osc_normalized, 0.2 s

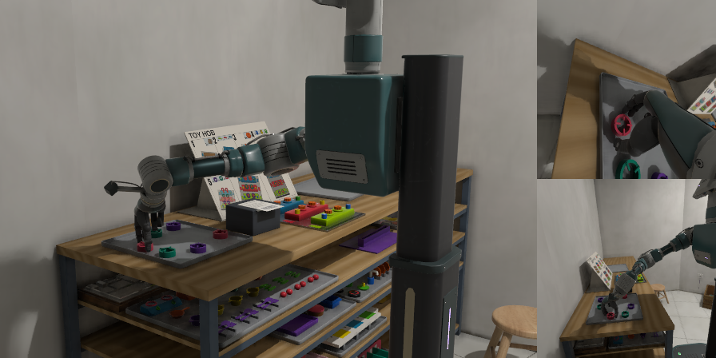R 625 71 23, -1 -1 -100, 85 -53 -1, 51, tips 15 14 125, 24 80 125, 7 80 125, -10 40 66, -22 39 60. Base. Camera -500 1061 484, 58 -79 -20, -80 -59 0

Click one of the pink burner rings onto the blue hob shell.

[0.000, 0.000, 0.000, 0.000, 0.000, 0.000, 0.08, 0.000, 0.032, 0.000, 0.000, -0.032, 0.000, 0.000, -0.031, 0.000, 0.000, 0.000, 0.000, 0.000, 0.000, 0.000, 0.000, 0.000, 0.000]
